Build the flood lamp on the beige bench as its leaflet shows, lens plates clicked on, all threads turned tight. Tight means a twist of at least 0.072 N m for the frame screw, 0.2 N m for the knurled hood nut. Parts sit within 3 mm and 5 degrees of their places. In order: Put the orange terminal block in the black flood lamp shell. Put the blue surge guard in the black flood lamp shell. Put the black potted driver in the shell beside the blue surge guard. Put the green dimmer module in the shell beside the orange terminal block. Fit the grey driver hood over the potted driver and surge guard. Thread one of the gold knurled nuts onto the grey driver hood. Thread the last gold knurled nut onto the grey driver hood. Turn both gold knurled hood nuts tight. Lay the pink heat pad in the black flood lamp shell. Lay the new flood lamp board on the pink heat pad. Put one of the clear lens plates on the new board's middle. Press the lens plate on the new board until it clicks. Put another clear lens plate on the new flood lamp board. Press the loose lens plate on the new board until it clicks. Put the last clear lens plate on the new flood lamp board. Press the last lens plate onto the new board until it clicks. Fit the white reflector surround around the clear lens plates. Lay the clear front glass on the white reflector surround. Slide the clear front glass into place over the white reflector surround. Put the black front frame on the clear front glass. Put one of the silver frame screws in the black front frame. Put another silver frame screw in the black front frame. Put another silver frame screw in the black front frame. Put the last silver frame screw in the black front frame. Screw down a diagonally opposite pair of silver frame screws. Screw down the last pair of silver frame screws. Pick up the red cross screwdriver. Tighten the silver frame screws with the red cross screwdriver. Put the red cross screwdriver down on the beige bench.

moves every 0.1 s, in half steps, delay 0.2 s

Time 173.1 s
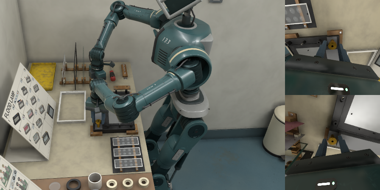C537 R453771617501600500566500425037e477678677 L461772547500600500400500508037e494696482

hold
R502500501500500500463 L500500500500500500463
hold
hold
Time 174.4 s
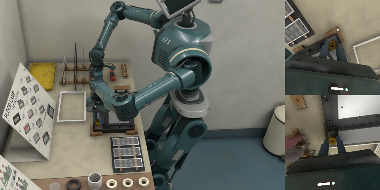C537 R453771617500600500503500400025e478680678 L461772547500600500428500569025e493694482

R500498500498614499500 L499500502500614500500
R500498500498614499500 L499500502500614500500
R499498502500612500500e503504505 L499500502498612499500
R499498502500614500500 L499500502498614499500
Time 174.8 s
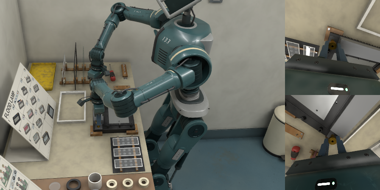C537 R453771616500600500430500428025e478682679 L461772547500600500501500600025e492690483

R499498502500614500500 L499500502500612500500e493480504
R499498502500614500500 L499500502500614500500
R499498502498614499500e505506505 L499500502500614500500
R499498502498614499500 L499500502500614500500
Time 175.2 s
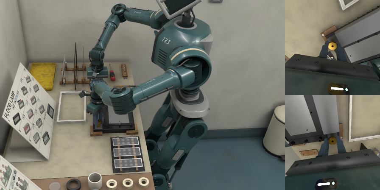C537 R453771616500600500401500511025e479684679 L461772547500600500579500561025e491687483

R499498502500614500500 L499500502500614500500
R499498502500614500500 L499500502500614500500
R499498502500614500500e503508503 L499498502500614500500
R499498502498614499500 L499498502500614500500
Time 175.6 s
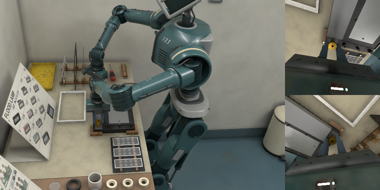C537 R453771616500600500440500580025e480686680 L461772547500600500599500484025e490685484

R501498502498612499500 L499498502500612500500
R501498502498614499500e503506503 L499498502499612502500
R501498502498612499500 L499498502499612502500
R499498502500610500500 L499498502498610499500e494484509
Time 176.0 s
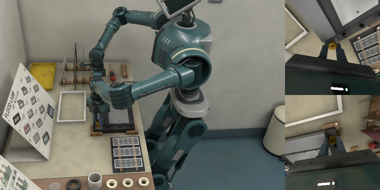C537 R453771616500600500506500600025e481688681 L461772547500600500565500424025e489683485

R499498502500588500500 L499498502498588499500
R499498502500564500500 L499498502500566500500
R499498502498552499500 L499498502500552500500
R499498502498550499500 L499498502500550500500
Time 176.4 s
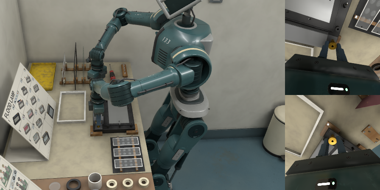C537 R453771616500600500564500577025e481690681 L461772547500600500507500400025e489681486

R499498502500548500500 L499498502500548500500
R499498502500548500500e500500500 L499498502500550500500
R499498502500550500500 L499498502500550500500
R499498502500548500500 L499498502500546500500
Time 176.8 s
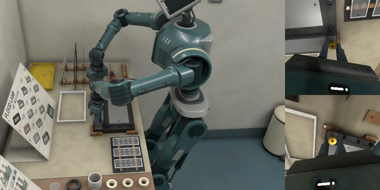C537 R453771616501600500586500550025e482691682 L461772547500600500472500404025e489680486

R502498501500532500500 L501498502500530500500
hold
hold
hold
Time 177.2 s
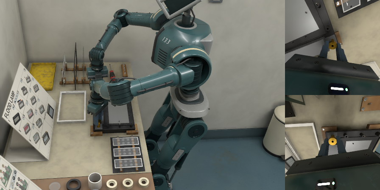C537 R453771617500600500596500529025e482692682 L461772547500600500452500412025e488680486

R501498498500510500500 L501498502500512500500
R501498498500520500500 L501498502500520500500
R500498500500524500500 L501498502500516500500
R500498500499522502500
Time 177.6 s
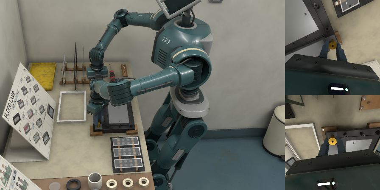C537 R453771617501600500597499523025e482692682 L461772547500600500446500416025e488680486

R500498500499514502500
hold
hold
hold
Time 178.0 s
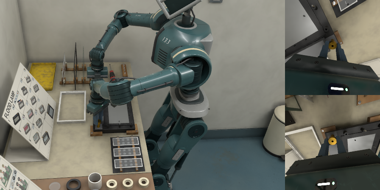C537 R453771616500600500599500513024e483692682 L461772547500600500444500417025e488680486

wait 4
R499496502500514500500 L501500502500514500500
R499496502500526500500 L501500502500526500500
R500498500500522500500 L502500501500522500500
Re498496499
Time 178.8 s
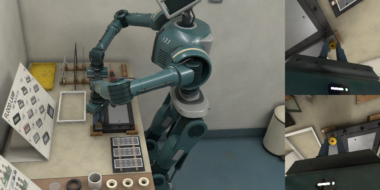C537 R453771617500600500600500503025e483693682 L461772547500600500436500423025e488680486

R500498500
hold
R500498500500504500513 L502500501500502500512
hold
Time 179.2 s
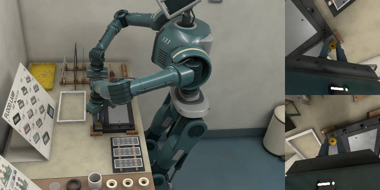C537 R453771617500600500600500502024e482692682 L461772547500600500435500424025e488680486

L500500500500502500500
hold
hold
hold
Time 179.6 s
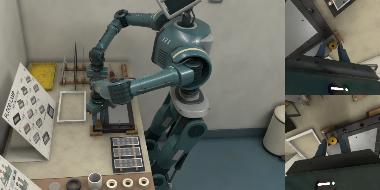C537 R453771617500600500600500500037e482692682 L461772547500600500434500425037e488680486

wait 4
R501480502 L500480500e501484496
R500458506500498500493 L501458502500498500540e502470494
R497438526e504484507 L513436514500484500540e501460496
R497434551498496499500e530460545 L527428530500468500540
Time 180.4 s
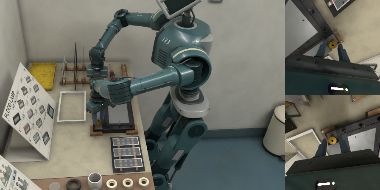C537 R453767617500600500600500500036e483690683 L461768547500600500434500425038e488677486

R495444581498494499500 L541430548500448500540
R495456600499494502500 L554436563500434500540
R497476600500494500500 L559442569500426500540
R495482590500494500500 L559440569500424500536
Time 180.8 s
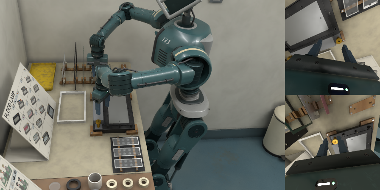C537 R452756632500600500600500504030e492683694 L469754556499600500463500407074e487669489

R495488581501494498500 L561440567502424499500
R496492580502494499500 L561440567502424499500
R494502587502494501500 L559440567500424500500
R494510594500494500500 L559442567500426500500
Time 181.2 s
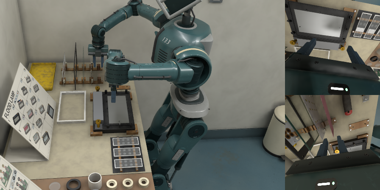C537 R451753650501600500600499508030e503681702 L482741570500600500516500401110e484663498

R496514580500496500500 L556446564500430500500e494460563
R498514555 L550450556502436499500e500460558
R499510527502498501500 L537462542502452499500
L525474529502468499500
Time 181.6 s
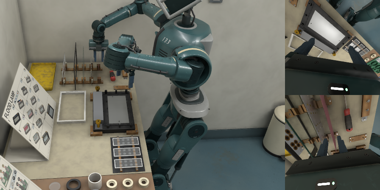C537 R450755666500600500599500511030e510680707 L494728584499600500565500424110e483654511

L512488516500482500500
hold
L500500500
L500500500
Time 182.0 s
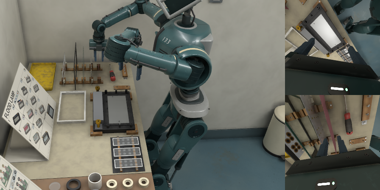C537 R450756667500600500599500512030e511680707 L496726587499600500573500432110e483652515

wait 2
R496510499
R495522497498498499500
R495536495
R497542497
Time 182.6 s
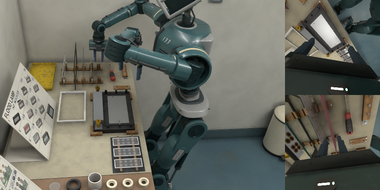C537 R449758666500600499599500513030e510681706 L496726587499600500573500432110e483652515

R499536498
R498526499
R498514499
R500506500
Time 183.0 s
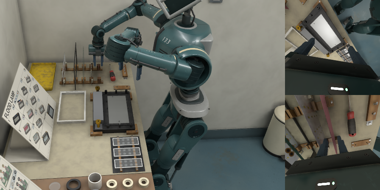C537 R449765666500600499599500513030e508683705 L496726587499600500573500432110e483652515

hold
R502500501500500500470
hold
R500500500
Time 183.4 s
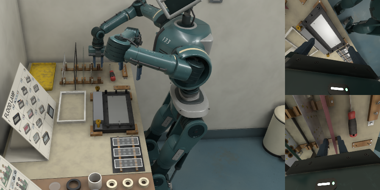C537 R449766666500600499599500513029e508683705 L496726587499600500573500432110e483652515

hold
hold
hold
hold
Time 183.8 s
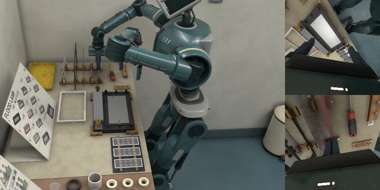C537 R449766666501600499599499513000e508683705 L496726587499600500573500432110e483652515

hold
R496482499
R496460499
R496434499
R499420496e514474510
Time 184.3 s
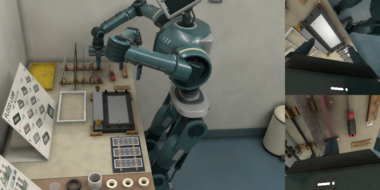C537 R449763666502600500599499513000e508682705 L496726587500600500573500432110e483652515

R508416477494506492500
R522428456487514480500
R533456428477520467500
R542482410474526458500
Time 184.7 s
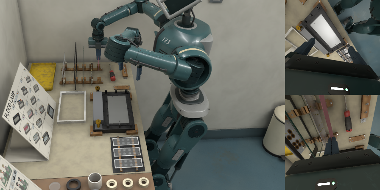C537 R451746661507600495599493509000e509678706 L496726587499600500573500432110e483652515

R546496400471528451500
R545498398471528451500
R544502400471528451500
R545504398474528450500e467522475
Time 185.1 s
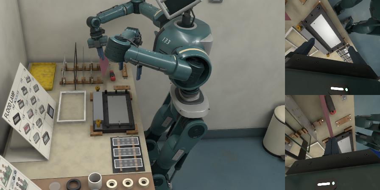C537 R459744645532592476594466496000e501681701 L496726587499600500573500432110e483652515

R544504400476524448500e464526470
R544506400477520446500e465536466
R544508402480518443500e463544459
R543510404482516442500
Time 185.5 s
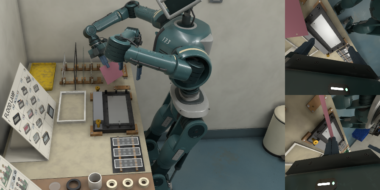C537 R469744624555569454574433488000e493687695 L496726587499600500573500432110e483652515

R542510403482514442500
R541512405482514442500 L500502500
R538510409484512442500 L500510500
R534508416485512447500 L500522500
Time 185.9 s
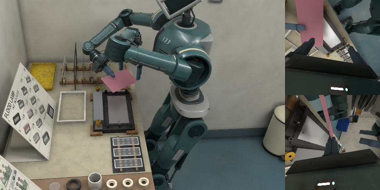C537 R478746604572535440538408492000e487699685 L496726587499600500573500432110e483652515

R526506432488510460500 L500526500501500498500
R516506455492506473500 L500524500
R508504477496504484500 L500514500
Re507516496 L500506500
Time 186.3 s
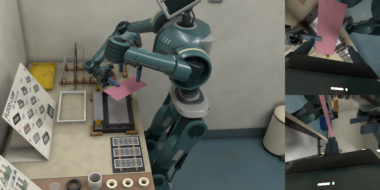C537 R485748588574504433504400499000e486710676 L496730587500600500573500432110e482654516

hold
hold
R500500500
hold
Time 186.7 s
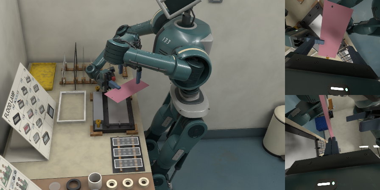C537 R485748586573499432500400501000e487712675 L496731587500600500573500432110e482655516

hold
L502518507
L505538512
L505554514500502500500
L504556509
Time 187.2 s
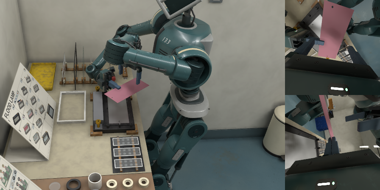C537 R485748586573500432500400500000e487712675 L497735589500600500573500432110e481657518

L503550505
L501540502
L499534502
L500530500
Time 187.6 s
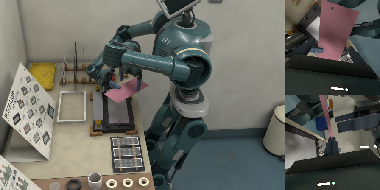C537 R485748586573500432500400500000e487712675 L498745590500600500572500431110e480663521

L500520500
hold
hold
L500500500500500500477
